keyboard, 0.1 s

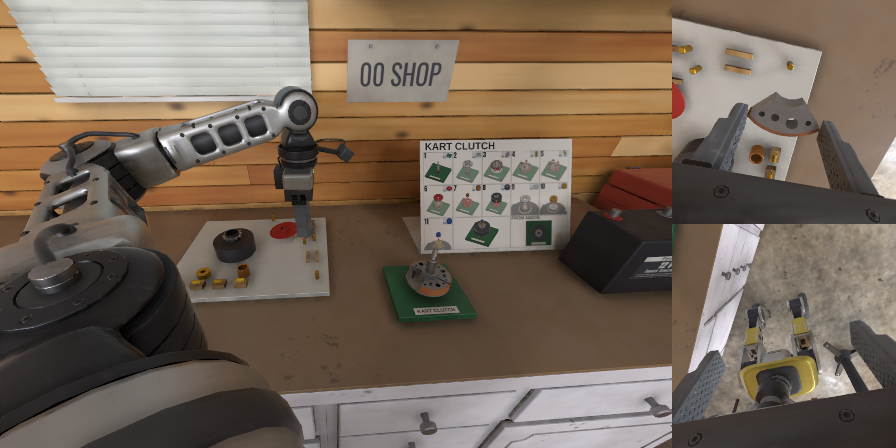R 285 11 15, 0 100 0, 64 0 -77, 110. L -65 273 434, -1 100 0, 4 0 -100, 62. Base. Head 50 33. Camera 444, 0 54 84, 100 0 0

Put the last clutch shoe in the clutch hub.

L> d27 r3 s5 x10
